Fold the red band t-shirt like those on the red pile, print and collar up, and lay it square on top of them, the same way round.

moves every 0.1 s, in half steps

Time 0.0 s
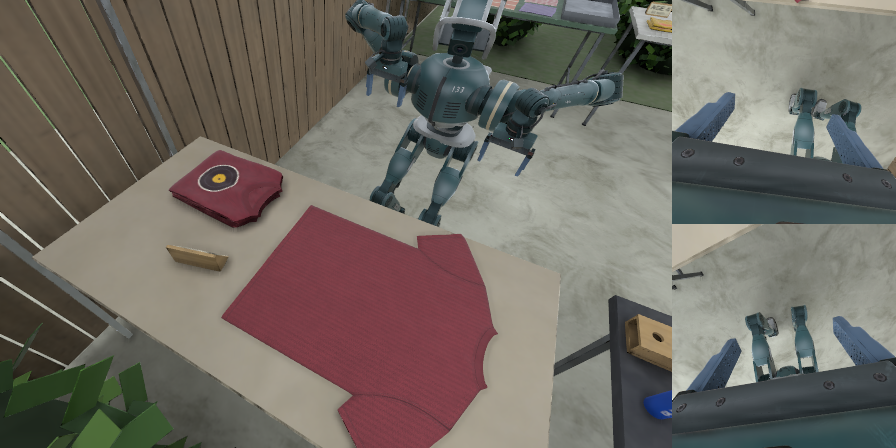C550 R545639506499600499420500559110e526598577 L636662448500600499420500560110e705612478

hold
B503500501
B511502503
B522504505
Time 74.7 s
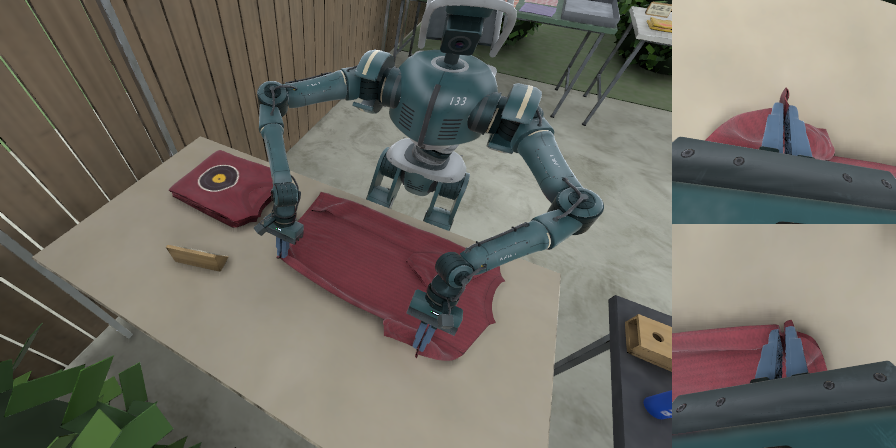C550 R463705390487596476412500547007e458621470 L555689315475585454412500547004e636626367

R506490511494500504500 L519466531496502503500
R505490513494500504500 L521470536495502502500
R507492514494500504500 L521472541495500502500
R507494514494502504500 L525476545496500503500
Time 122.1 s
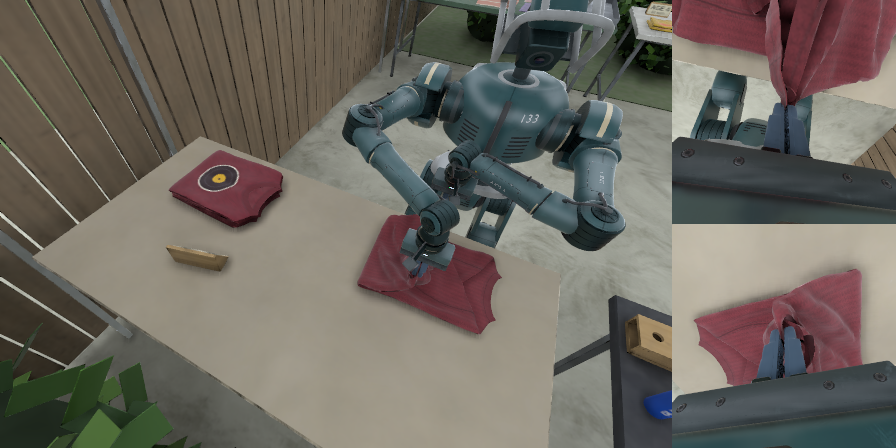C550 R557676356500600500412500547004e522610420 L590675418509598517412500548002e639624354

R545536479500520500500 L545536475495480496500
R548538478498520499500 L547538475495480497500
R546540477497520501500 L546540477496482498500
R545542479495518502500 L544540476496482500500
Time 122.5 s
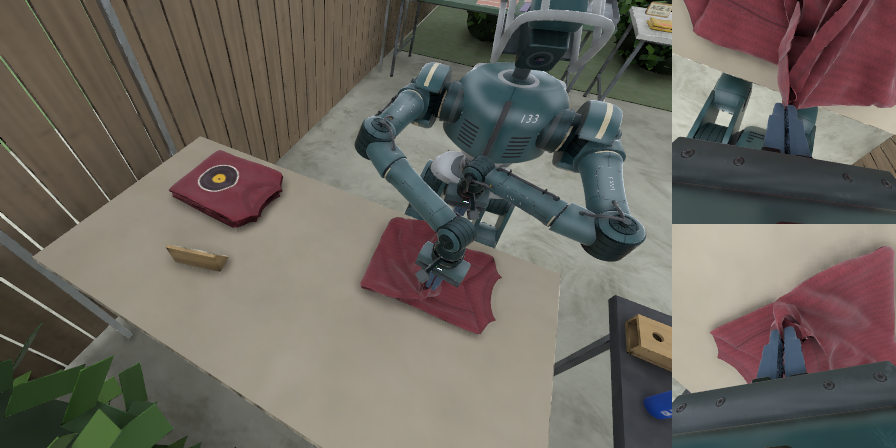C550 R567684352500600500420500560004e530615413 L600683413508599515406502534002e650628350

R543542478495518502500 L542542476494482499500
R540540481496516500500 L541542479494484499500
R539540483496516500500 L538540480496484500500
R536538484495514502500 L533538480496486500500
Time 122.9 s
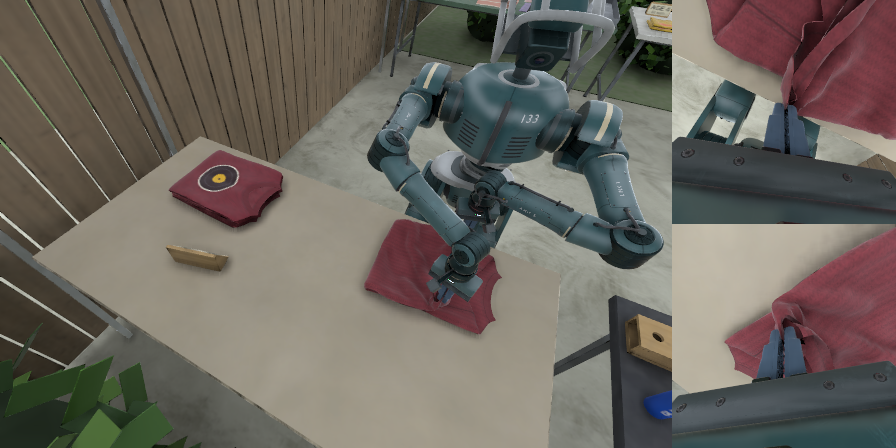C550 R577695347499600496429502571004e538620409 L610693407506599512402504520002e660632348

R531534486496512503500 L530534483496488500500
R526530488497512501500 L526530486496488500500
R522524490497510501500 L521526488496490498500
R511514494 L512514493498496499500
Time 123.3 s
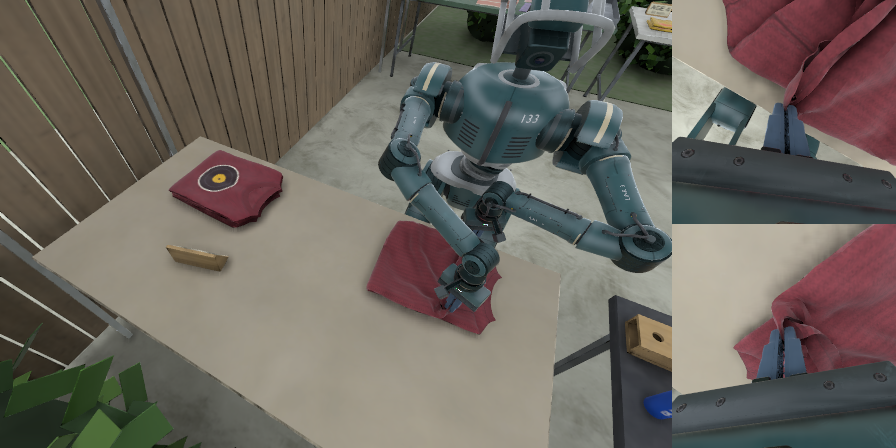C550 R584701344497600494435502576004e545624406 L615700404505599509401504511002e667635348

R504504497
hold
hold
hold
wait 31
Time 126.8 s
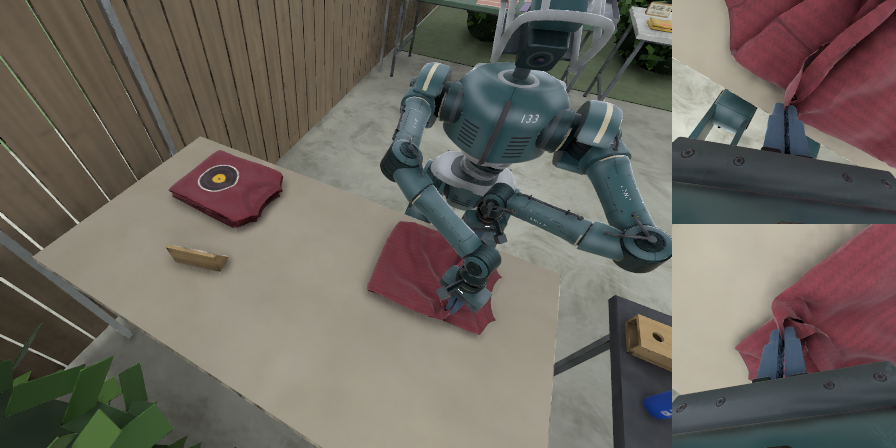C550 R584702344496600494436502576004e545625406 L616701403505599509401504511002e668635348

R507504499498502499500 L506506496499498502500
R513510500497504501500 L513510491499496502500
R518514500497504501500 L518514489497496501500
R521516499495504502500 L522516486497496501500
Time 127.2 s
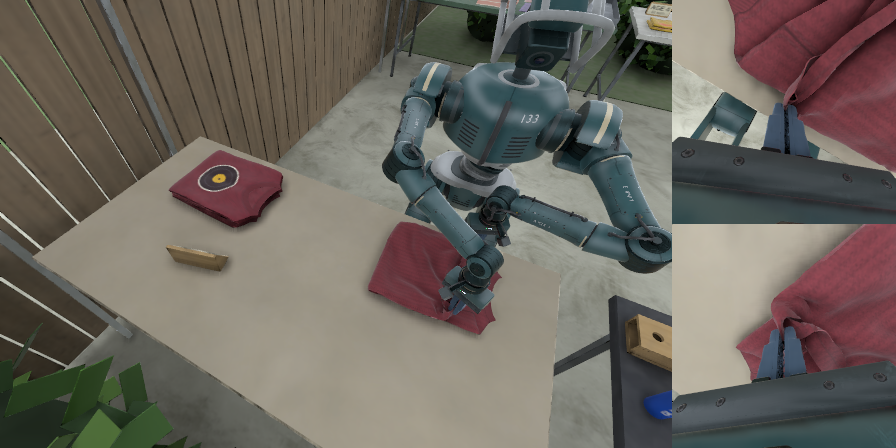C550 R587704343496600492437503578004e547626405 L618703402504600508400503509002e672636348

R521516499495504502500 L522518486497496501500e529498500
R522516499495504502500 L522518486497496501500
R521514499496504500500 L519514487497496501500
R515512500496504500510 L516512490498498499512
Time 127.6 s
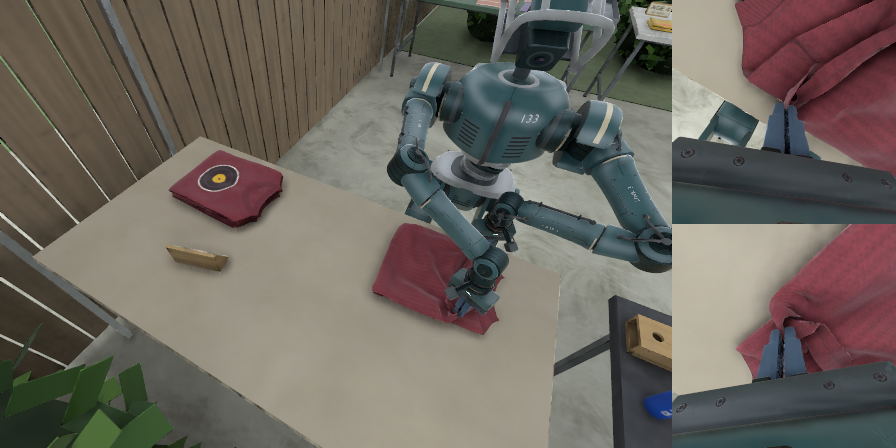C550 R591707343494599489439506579004e550627405 L623706398503600507400502506002e678636349

R509506500496502503500 L510506493
R504502500496500503520 L502502496500498500520
R501500498495500502500
R500500500495500502508 L501500498500500500507
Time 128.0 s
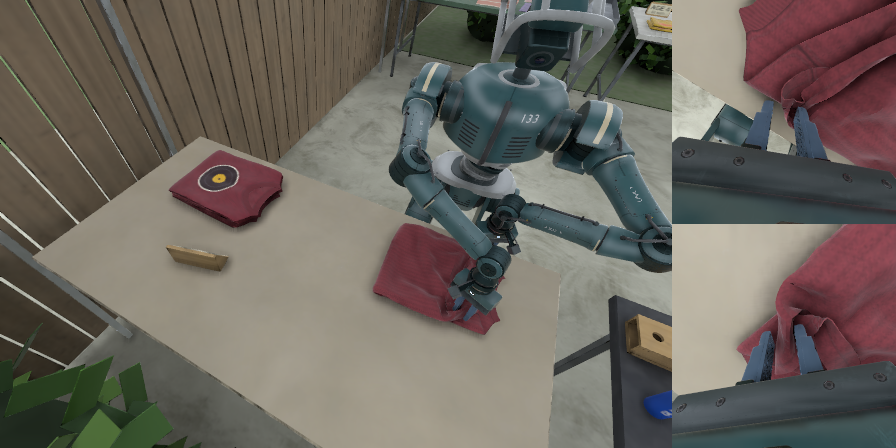C550 R593708343493599485440507579026e551627404 L624707398503600506400503505026e680636349

R505502498495500502500 L505500498
R511502496494500504500 L510502493
R519504493493500506500 L514504489
R527506490491500505500 L520506485
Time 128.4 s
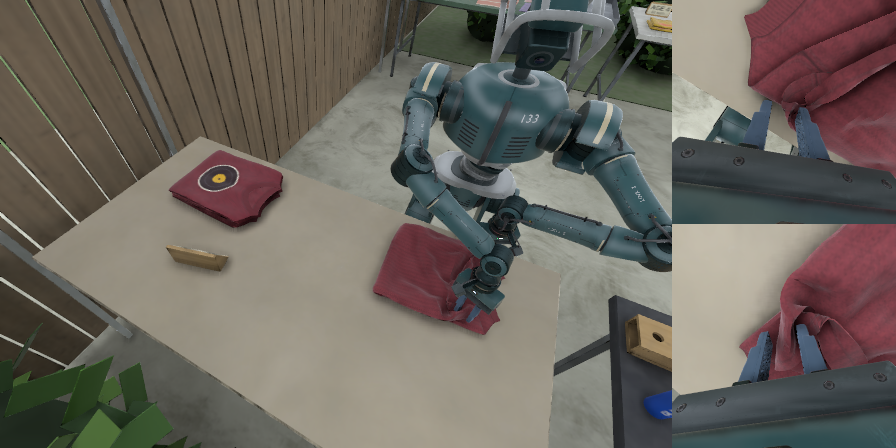C550 R594708342490598482440509579031e553627404 L626708396503600506400503505030e683635349

R531508490492500503500 L524506482
R532508488492500503500 L526506481
R532506488491500505500 L526506481
R535504487491500505500 L527506480
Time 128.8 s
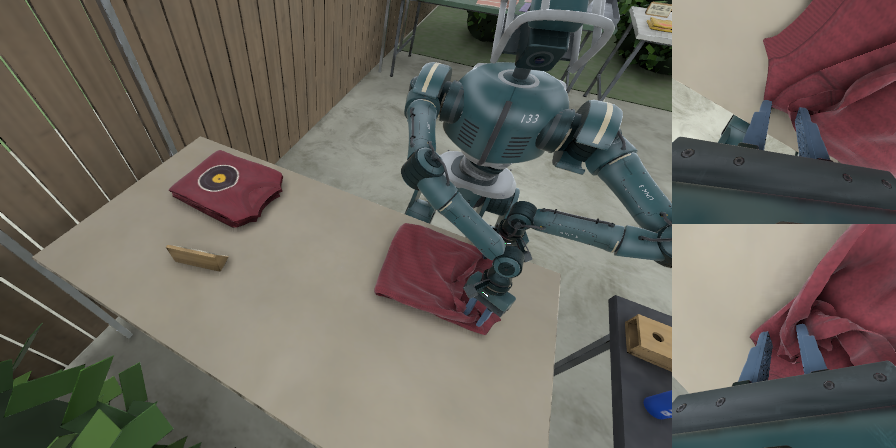C550 R602710340487596475439513578031e560628403 L632709392503600506400503505030e691634350

R535504487491500505500 L527504480
R535504487494500504500e536520499 L527502480
R533502487495500502500e533524500 L528500482
R530498488e530524501 L527496484
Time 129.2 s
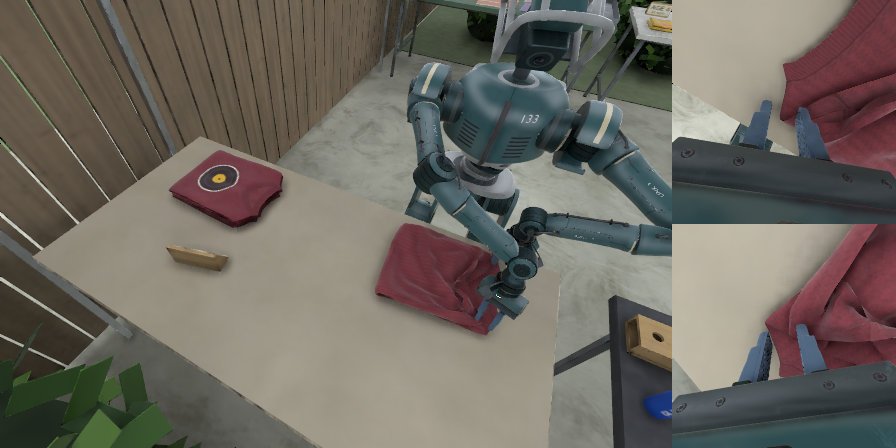C550 R608710337484594470439514578031e568632402 L637710388503600506400503505030e700632353

R527482490499494502500e519520502 L522482486500506500500
R520466496503488504500e505514503 L516466485501512503500
R508452502507482503500e494496499 L505452485501518503500
R495444506510476502500 L494442484502524501500
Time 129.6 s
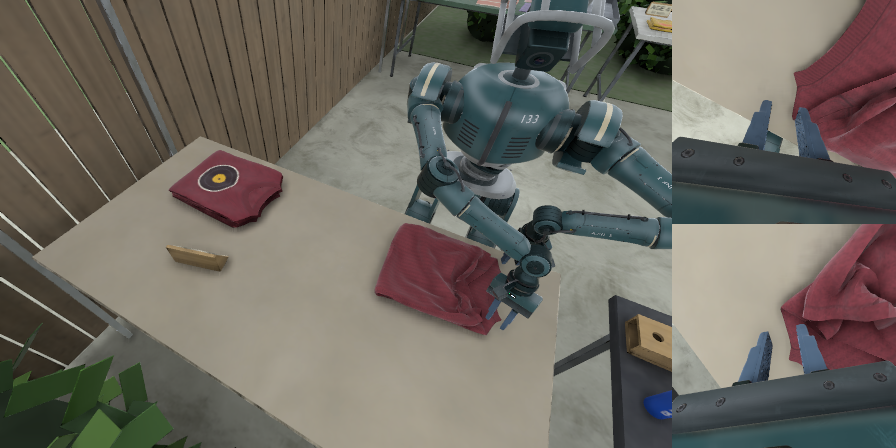C550 R613704336485595471433511573031e570634403 L641703384502600506401501514030e707627355

R484440510513474501500 L484440486500528500500e491460491
R479444512514476502500 L480444491500526500500
R486466507509484500500 L486468496500516500500
L494490499
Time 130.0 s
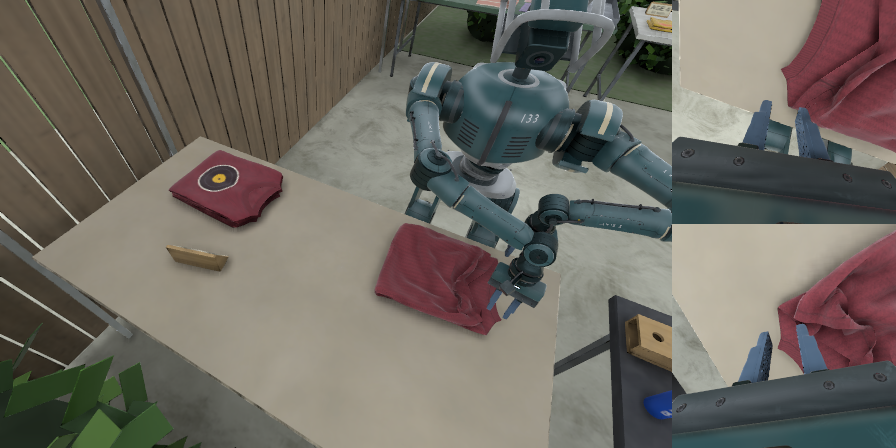C550 R610693338489597477421505561031e564627402 L638692382503600506405501531030e705620354

R500500500
hold
R497500501500500500497 L500500500
R490500507 L496500498501506503500
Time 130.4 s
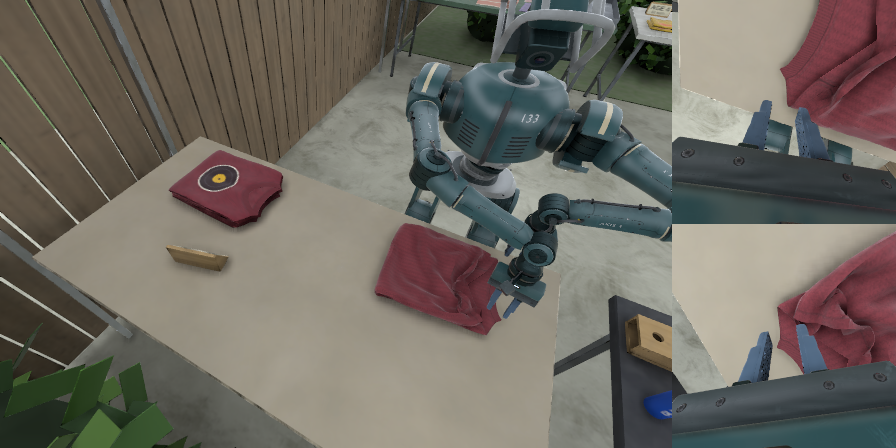C550 R610693338489597477421505561031e563627402 L638692382503600506405501531030e705620354

R483498512501500498500 L491498496500514504500
R479496517502498496495 L487498494500518504500
R478496518502498496500 L483496494500520504503
R475498519502498496500 L483496494499522506500
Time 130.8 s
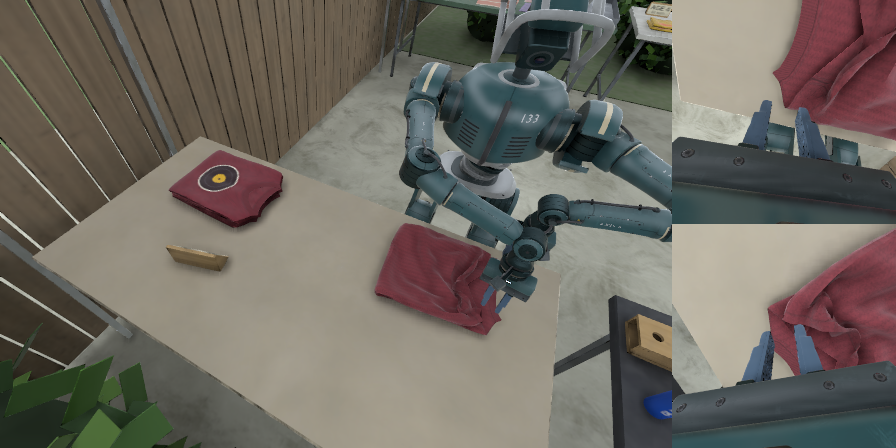C550 R606692341491597478421507560026e556627403 L635691381501600506410498543031e704620353

R474498523503496495494 L483498494499522506500
R473498525503496495500 L481498493499524506500
R470498526503498495497 L479498493498528508500
R468498527503498495500 L477498492498530508500
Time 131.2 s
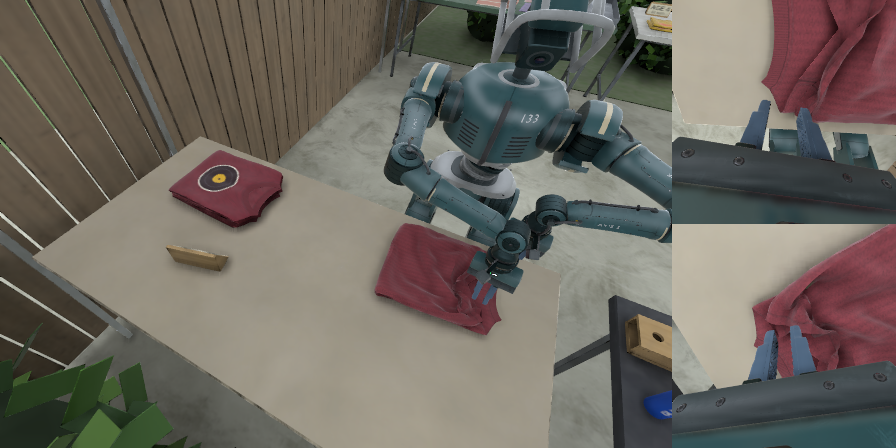C550 R600692347495598479419509559017e546626406 L631691380497600505420494560033e702620353

R467498529503496495496 L477498493498530508500
R466498530501496494500 L474498494498530508500
R466498530502496492497 L472500494498532508503
R465500532503496493500 L470500493498534508500
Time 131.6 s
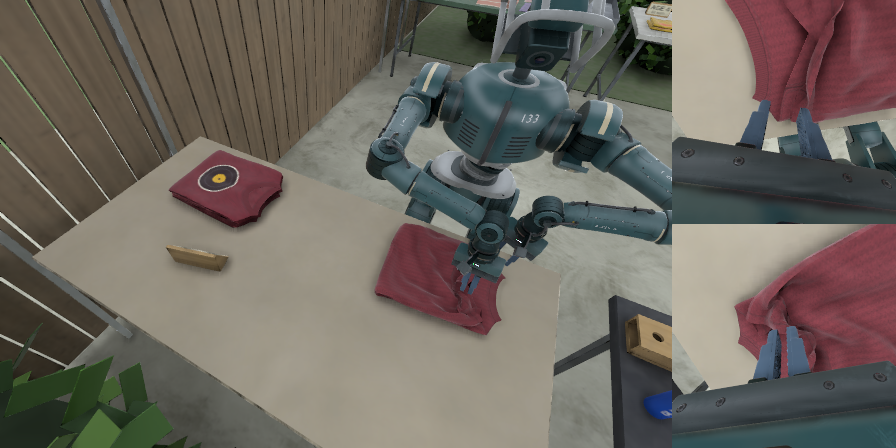C550 R592691353501598479418513556009e534626411 L625690378492600505437491577036e699620352

R465500532503496493500 L470500493498534508500e482494492
R465500532503496495500 L469500495498532508500
R464500534503496493491 L468500494498532510500
R463500536503496493500 L464500492498532510500
